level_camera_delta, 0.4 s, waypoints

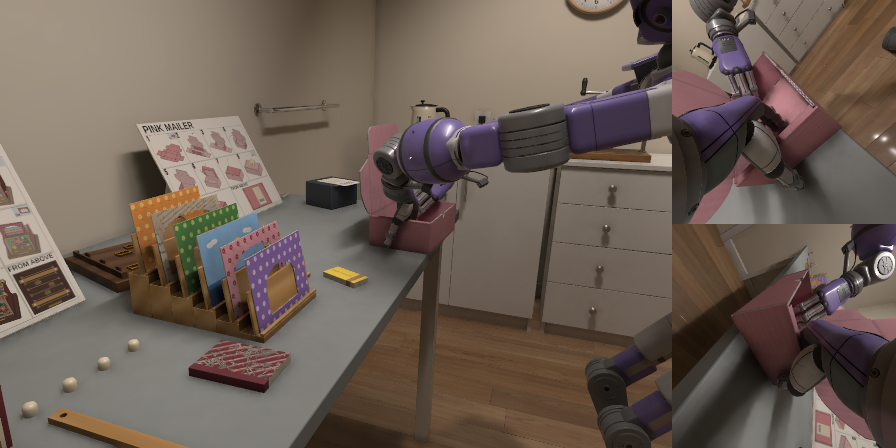R 208 315 1231, -58 78 24, -43 -4 -90, 14, tips 12 35 122, 21 64 125, 5 64 125, -12 60 121. L 142 325 1055, -22 97 7, -52 -6 -85, 86, tips 15 4 125, 21 -97 125, 4 -97 126, -12 -97 122. Base. Camera 1146, 0 27 96, 100 0 0

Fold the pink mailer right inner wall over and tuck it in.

R498512500500508481486t503504500i500497500m500498500r500498499 L502516495495502502497t500500500i505506501m500500500r500500500 B500500500
